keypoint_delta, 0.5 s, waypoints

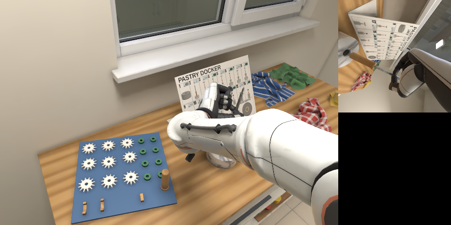R 254 473 582, 92 24 29, -30 1 95, 0, tips 25 53 154, 26 76 156, 9 64 90, -15 60 80, -31 60 72. Base. Camera 725, 3 65 76, 100 -4 0

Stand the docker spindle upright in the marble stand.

R498516501502500494503500494t501506497i501494497m500500500r500500500l501499501 B500500500
